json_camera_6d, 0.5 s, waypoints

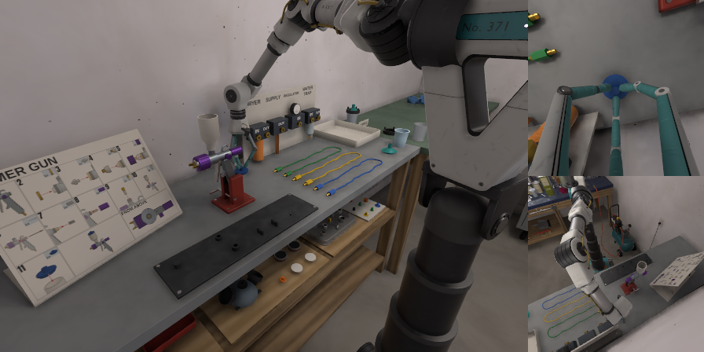R -96 -44 1167, 1 89 46, -100 0 3, 19, tips 0 -17 198, 13 7 197, -14 8 197. Base. Camera 530, -2 -89 -46
{"arm": {"position": [-0.096, -0.044, 1.167], "rotation": [-0.032, 0.462, -0.886, -0.999, -0.002, 0.035], "gripper": 0.019, "thumb": [0.000, -0.017, 0.198], "index": [0.013, 0.007, 0.197], "middle": [-0.014, 0.008, 0.197]}, "base": [0.000, 0.000, 0.000]}

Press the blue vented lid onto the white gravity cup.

{"arm": {"position": [-0.096, -0.036, 1.171], "rotation": [-0.033, 0.462, -0.886, -0.999, -0.002, 0.036], "gripper": 0.031, "thumb": [0.000, -0.022, 0.200], "index": [0.019, 0.011, 0.200], "middle": [-0.020, 0.012, 0.200]}, "base": [0.000, 0.000, 0.000]}
